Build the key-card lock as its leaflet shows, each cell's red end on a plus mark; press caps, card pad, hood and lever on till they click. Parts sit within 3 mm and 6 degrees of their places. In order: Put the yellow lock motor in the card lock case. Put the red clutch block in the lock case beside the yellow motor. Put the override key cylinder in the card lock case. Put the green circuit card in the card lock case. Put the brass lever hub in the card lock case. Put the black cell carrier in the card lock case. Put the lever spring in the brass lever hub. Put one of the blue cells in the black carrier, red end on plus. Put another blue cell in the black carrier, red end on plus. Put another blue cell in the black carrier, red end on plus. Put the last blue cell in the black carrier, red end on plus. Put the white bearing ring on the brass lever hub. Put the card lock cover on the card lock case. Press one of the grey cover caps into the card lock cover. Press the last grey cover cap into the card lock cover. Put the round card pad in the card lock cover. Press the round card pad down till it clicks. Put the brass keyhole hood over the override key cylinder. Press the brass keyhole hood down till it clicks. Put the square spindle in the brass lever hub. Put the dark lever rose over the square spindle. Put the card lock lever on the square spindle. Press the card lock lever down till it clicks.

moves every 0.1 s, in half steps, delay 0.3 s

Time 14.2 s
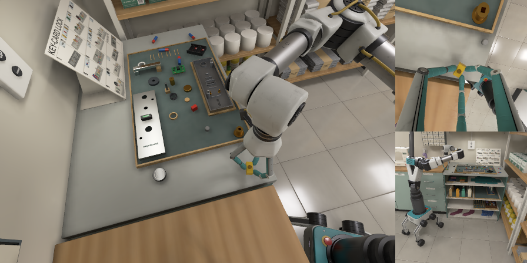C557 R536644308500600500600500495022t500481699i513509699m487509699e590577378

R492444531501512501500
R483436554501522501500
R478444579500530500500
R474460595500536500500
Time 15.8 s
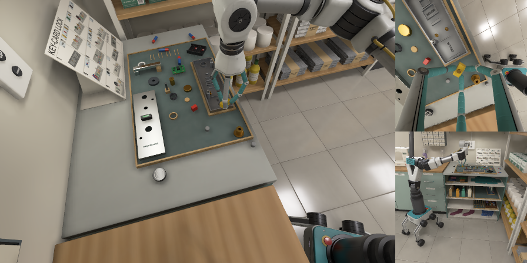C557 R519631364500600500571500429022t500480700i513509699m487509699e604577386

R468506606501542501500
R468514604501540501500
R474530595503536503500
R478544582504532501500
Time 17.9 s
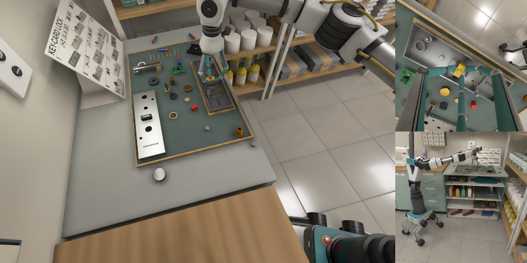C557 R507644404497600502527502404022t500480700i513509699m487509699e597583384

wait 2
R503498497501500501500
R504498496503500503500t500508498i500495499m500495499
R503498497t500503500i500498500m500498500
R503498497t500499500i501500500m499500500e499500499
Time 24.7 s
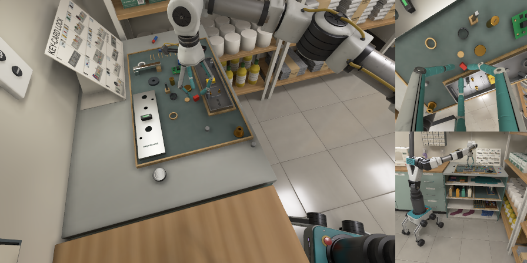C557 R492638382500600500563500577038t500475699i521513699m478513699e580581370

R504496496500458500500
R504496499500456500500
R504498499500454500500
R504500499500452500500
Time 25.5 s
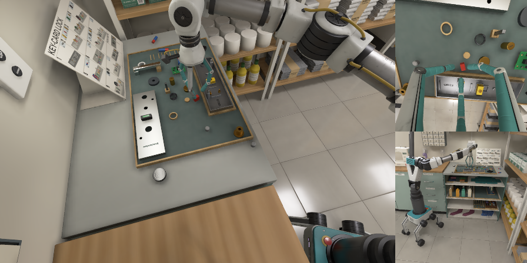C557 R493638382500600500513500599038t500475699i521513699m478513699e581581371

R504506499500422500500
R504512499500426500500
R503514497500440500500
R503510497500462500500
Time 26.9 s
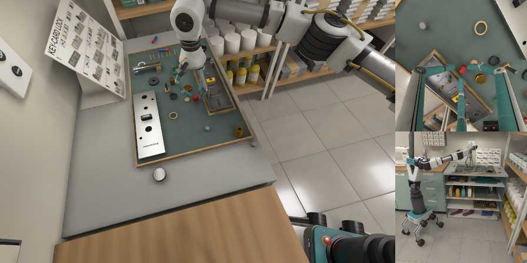C557 R493642382500600500443500582038t500475699i521513699m478513699e581582372

hold
hold
R503498497t500503500i498499500m502499500
Rt500505500i496498500m504498500
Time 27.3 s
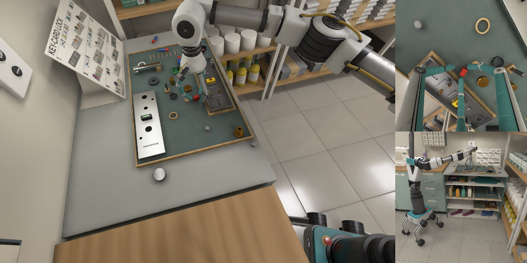C557 R493646382501600500444500583038t500475699i521513699m478513699e582584373

Rt500505500
Rt500505500i497498500m504498500
Rt500505500i497498500m504498500
Rt500505500i497498500
Rt500505500i496498500m504498500
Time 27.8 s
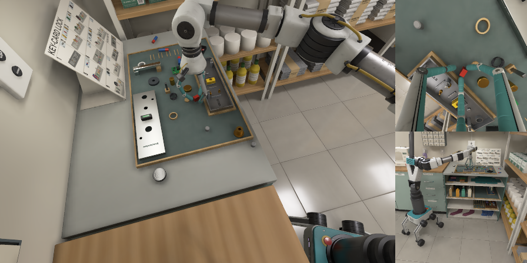C557 R493647382501600500444500583030t500479699i518511699m481511699e582585373

Rt500505500i501501500m499500500
Rt500505500i501501500
Rt500505500
Rt500505500
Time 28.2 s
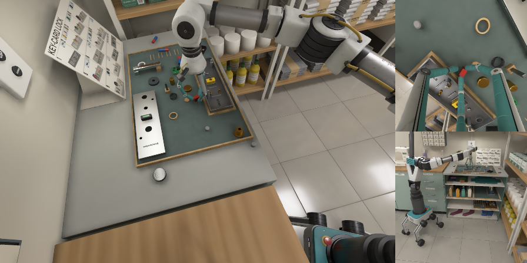C557 R493647382501600500444500583022t500486699i516509700m484509700e582585373

Rt500505500
Rt500505500
Rt500503499i495497499m505498499
R503496497t500504498i491495498m509495498
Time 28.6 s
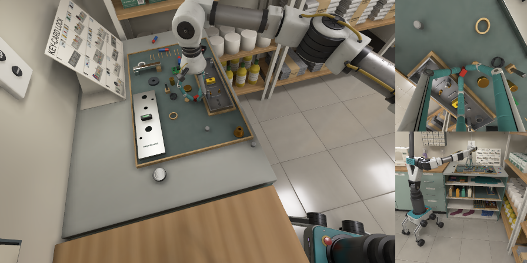C557 R493647382501600500444500583019t500493699i517510700m483509699e582585373

R503488497t500501500i499500500m500501500
R503480497t500504499i496499499m504499499
R501470496t500505499i493498498m506498498
R501468496i492496497m508496497
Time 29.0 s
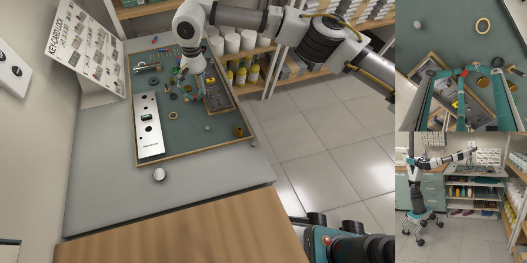C557 R493647382501600500444500583013t500497699i516508699m484508699e582585373

R503474497
Rm507496498
hold
Ri493497498
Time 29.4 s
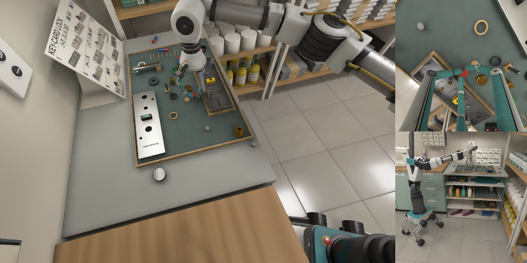C557 R493643382500600500444500583012t500499699i515509699m484509699e582583372

hold
R503494497
R503480500500508500500
R503468503501518501500
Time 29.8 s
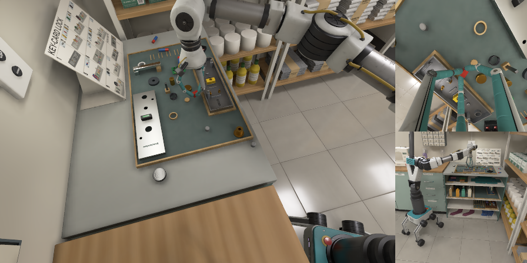C557 R493641382501600500444500583012t500499699i515508699m484508699e582582372

R507464507501536501500
R509472511500552500500
R511484517500566500500
R511494520500572500500
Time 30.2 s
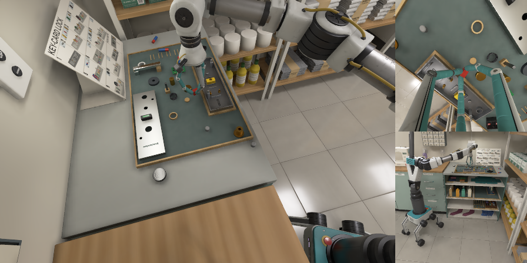C557 R493638383500600500450500586012t500499699i515508699m484508699e581581372

R510500518501566501500
R509504514501552501500
R506504506500532500500
hold
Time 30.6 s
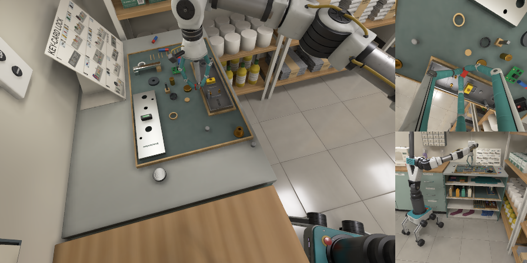C557 R495636386500600500482500598012t500499699i515508699m484508699e582580372

Rm508498498
hold
hold
B500499500
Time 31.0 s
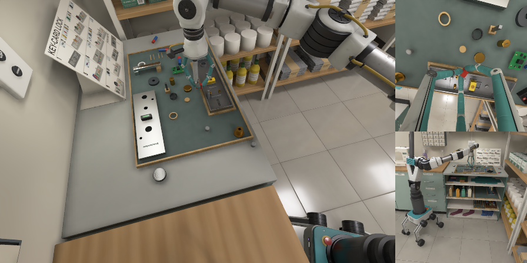C557 R495637388500600500506500600012t500499699i515508699m484508699e583580373

B504494500
B510483500
B517471500
B523460500
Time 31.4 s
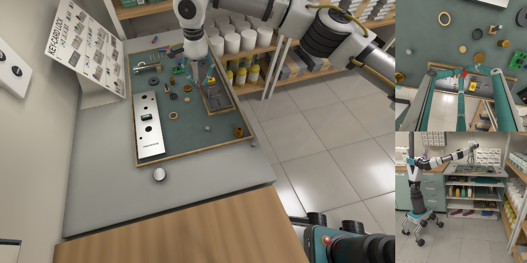C557 R495637388500600500506500600012t500499699i515508699m485509699e583580373

Ri492498498m507496498 B527452500
B530448500
B531448500
B530450500
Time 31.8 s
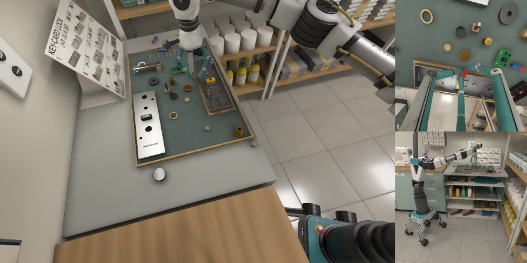C557 R490636402500600500506500600012t500499699i515508699m485509699e579581385

B527455500
B522462499
B517472499
Rm508498498 B510484500
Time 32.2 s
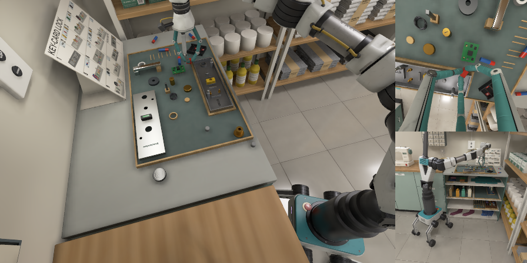C557 R483637429500600499506501600012t500499699i515509699m484508699e571581410

hold
hold
hold
hold
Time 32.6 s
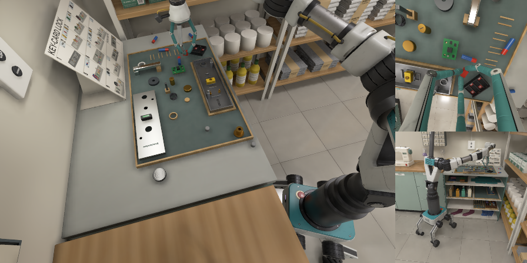C557 R479637441500600499507501600012t500499699i515509699m484509699e567580424

hold
hold
hold
hold
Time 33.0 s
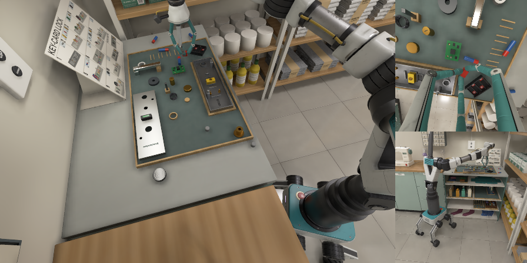C557 R479636438500600500506500600012t500499699i515509699m484509699e567580424

hold
R508488491500516500500
R514480486500536500500
R522476477500560500500
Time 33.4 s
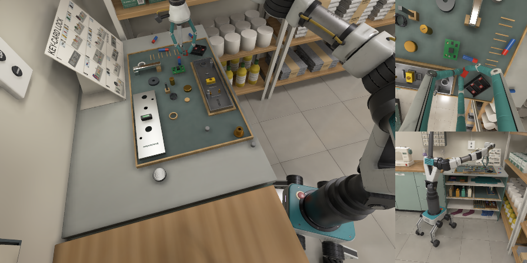C557 R479637440500600500506500600012t500499699i515509699m484509699e567580424

R527480470500578500500
R529486467500588500500
R531490469500592500500
R532492467499592499500
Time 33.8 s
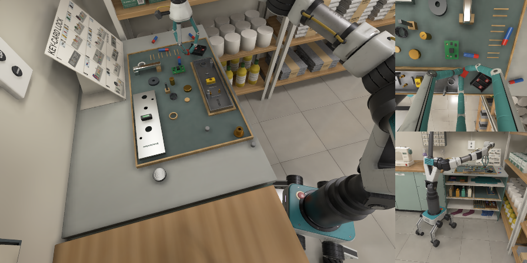C557 R482634437500600500531500595012t500499699i515509699m484509699e569579426

R532494467499594499500
R531496466499594499500
R531496466499594499500
R532496467499594499500e523496514
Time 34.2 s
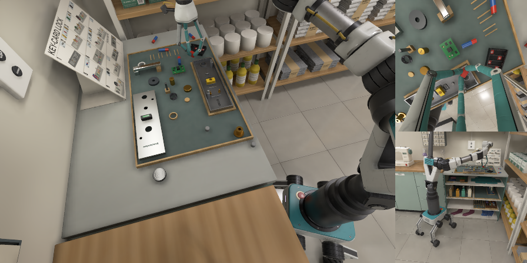C557 R487633432500600500577500564012t500499699i515509699m484509699e574579430

R531496469499594499500e521498513
R531498469499594499500
R531500466499592499500
R531504466499592499500
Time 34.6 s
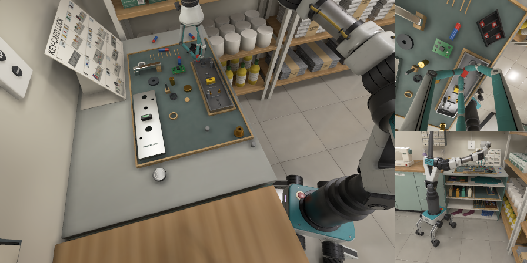C557 R492633426500600499599500510012t500499699i515509699m484509699e579579433

R529504467499594499500m509498498
R529506467499594499500
R531512469499594499500
R529522467500592497500e520508511
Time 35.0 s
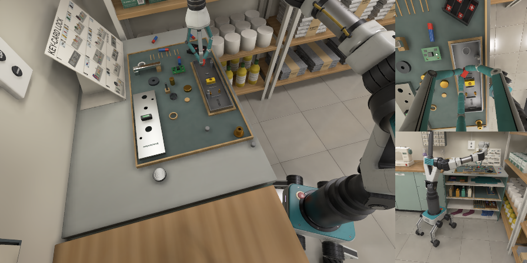C557 R497633421500600499592500461012t500499699i515509699m484509699e584579436

R529532470500588497500e520506511
R524538476499568499500
R514540483499544499500
R507526490
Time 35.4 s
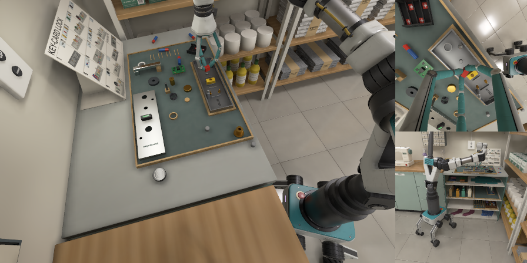C557 R503637415500600499549499413012t500499699i515509699m485510699e588580438

R504512496
hold
hold
hold
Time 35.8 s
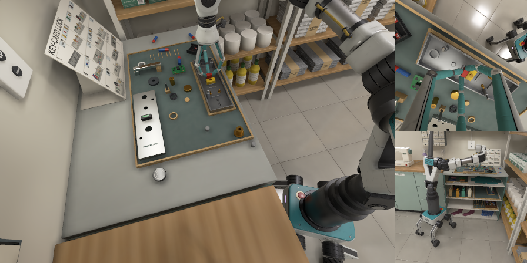C557 R505643413500600498525498403012t500499699i515509699m485510699e590582440

R499498499497502500500
R499498501496504499500
R497500503496504499500
R499502501
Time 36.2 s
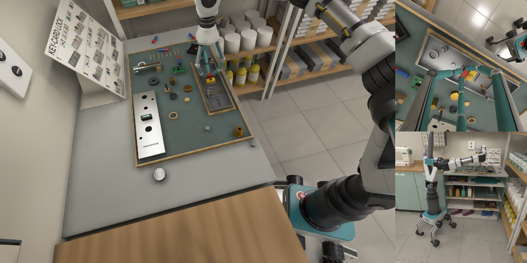C557 R505643413500600498525498403012t500499699i515509699m485510699e590582440

R501504499
R503504497t500502499m508497497
hold
hold
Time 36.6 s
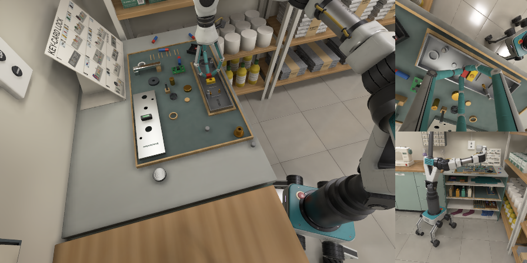C557 R504644413501600496523496403012t500499699i515509699m485510699e590583440

hold
R500500497499500501500
R500504497t500502499i494498498m506498498
Rt500501500i498499500m502499500
Rt500499500i500501500m499500500
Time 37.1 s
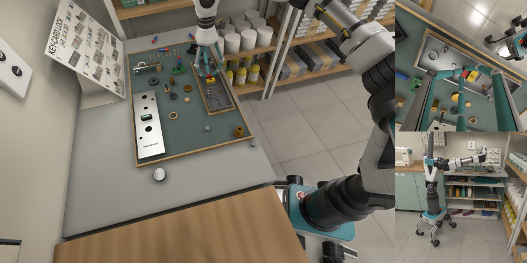C557 R505645413501600496523496403012t500499699i515509699m485509699e590583440

Rt500498500i501501500m499501500
Rt500498500i501501500m498501500
Rt500497500i502501500m498501500
R503498497t500493500i505503500m495503500
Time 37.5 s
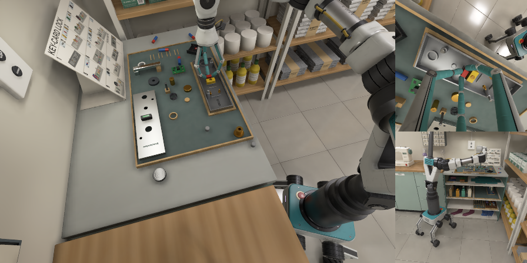C557 R504645413500600495523495403014t500498699i517510700m484510699e590583440

Rt500483501i508505500m492504500
Rt500484501i505503500m494503500
Ri501501500m498501500
Rt500494500i498499500m502499500
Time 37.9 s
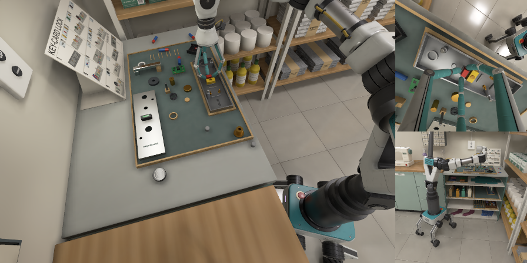C557 R504646413500600495523495403025t500492699i521512700m480512699e590583440

Rt500496500i497498500m503498500
Rt500496500i496498500m504498500
Rt500497501i497498500m503498500
hold
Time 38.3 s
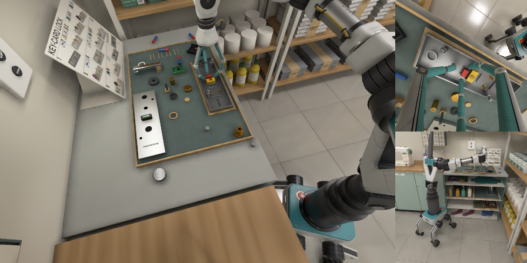C557 R505645413500600495523495403037t500479699i523513700m477514699e590583440

hold
R500482497t500497501
R497464497500496500500i501500500m499500500
R476446493501480501500t500499500
R453440488501460501500t500502499
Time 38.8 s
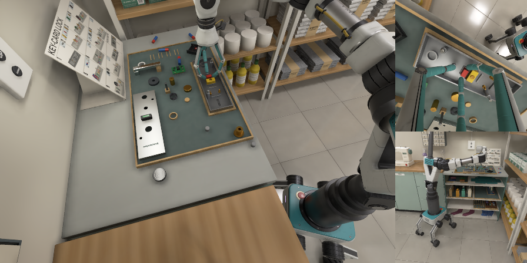C557 R505645413500600495523495403033t500477699i520511700m480511699e590583440

R422452482503438503500
R404470481503422503500
R394486480504414504500
R391494480504412504500
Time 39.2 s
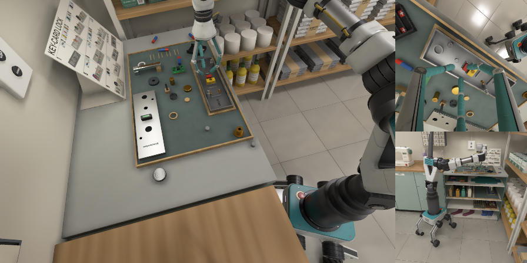C557 R501638413500600495534496406035t500475700i520511700m480511699e586580437

R395502478506414506500
R402510480506420506500
R425518485504438504500
R450520491503458503500
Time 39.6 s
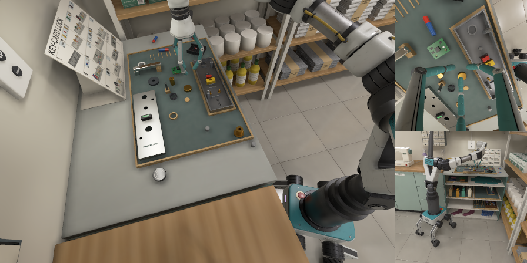C557 R482634410501600497575497434034t500476699i521511700m479511699e569578425

R477516495503478503500
hold
hold
hold
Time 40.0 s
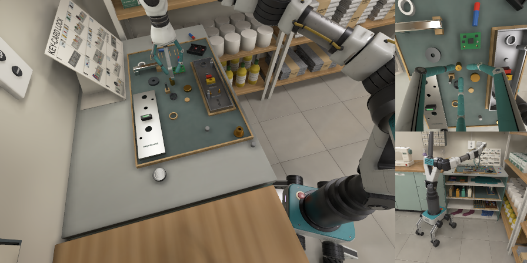C557 R467638407501600499595499470034t500476699i521511700m479511699e556580412

hold
hold
R504496499
hold
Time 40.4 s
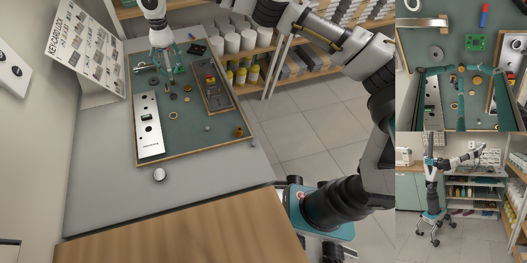C557 R466639407499600500596500473034t500476699i521511700m479511699e555580412

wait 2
R503510497
R503522497
R503530497501500499500
R503524497
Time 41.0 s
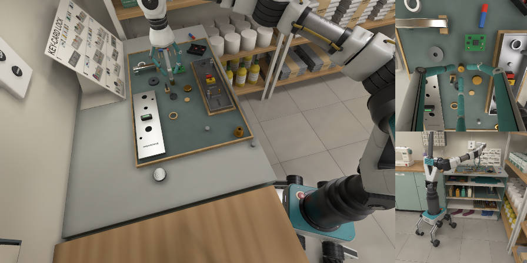C557 R466639407499600500596500473034t500476699i521511700m479511699e556580412

R501512496
hold
R503500497
Rt500502500i497499500m502499500
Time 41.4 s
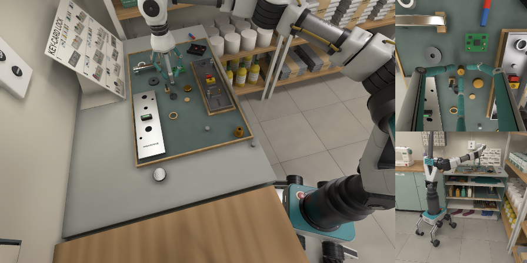C557 R466644407500600500596500473034t500476699i521511700m479511699e555582413

Rt500504500i495498500m504498500
Rt500504500i495498500m504498500
Rt500504500i495497500m504498500
Rt500504500i495497500m504498500
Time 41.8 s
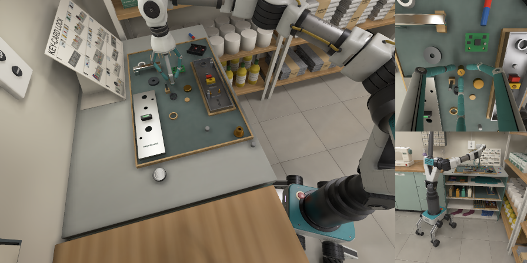C557 R466644407500600500596500473032t500478699i519511700m480511699e555583413

Rt500504500i495497500m504498500
Rt500504500i495497500m504498500
Rt500504500i499499499m501500500
Rt500503499i494497497m505497498
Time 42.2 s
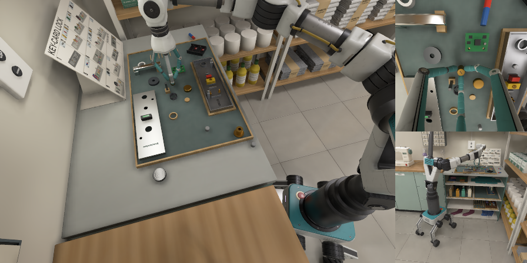C557 R466644407500600500596500473019t500483699i513507700m486508699e556583413

Rt500507497i489494495m510494496
R503496497t500510496i484491494m515491494
R503488497i485491495
R501480499i486492495
R503470497m514493495
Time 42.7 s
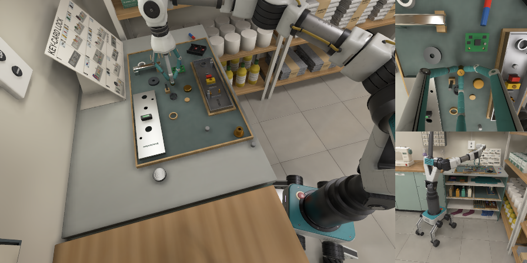C557 R466644407500600500596500473016t500485699i511507699m487507699e555583413

R503466497
R503472497
hold
hold
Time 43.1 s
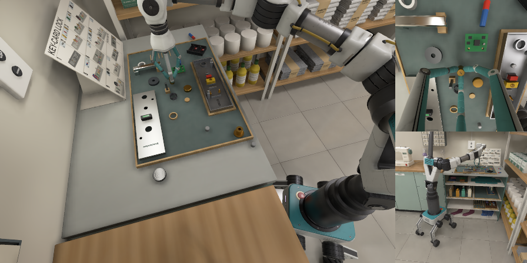C557 R466642407500600500596500473015t500486699i511506700m487507699e555582412

hold
R511486503500504500500
R524476513500510500500
R547470532499522499500
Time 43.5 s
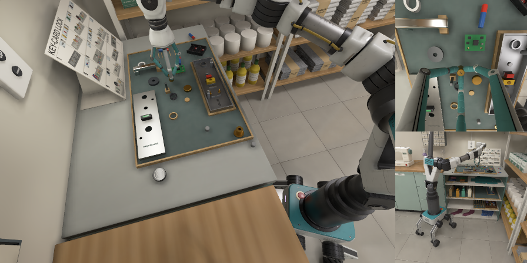C557 R466639407500600500596500473015t500486699i511506700m487507699e555580412

R567474549499532499500
R580482559499538499500e567496566
R584490563499540499500e573498566
R585496564499542499500
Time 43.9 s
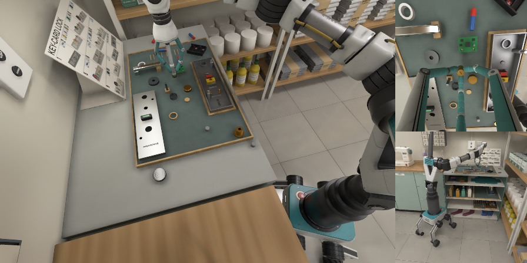C557 R471635411500600500594500465015t500486699i511506700m487507699e558579415

R585500562500542497500
R584508560499540496500
R578514557499538496500
R558522543500528497500
